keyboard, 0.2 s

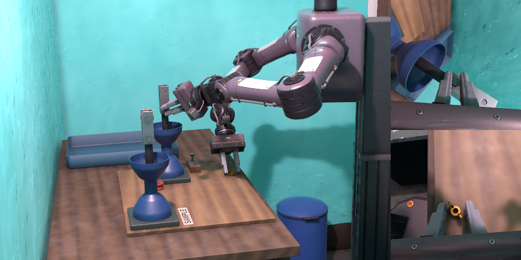R 95 653 1910, 10 74 -66, -99 1 -14, 30. L -103 436 1877, -78 38 50, -49 -87 -11, 12. Base. Camera 683, -1 26 97, 100 3 0

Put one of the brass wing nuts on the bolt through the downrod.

R> a1 f1 x23 L> x12
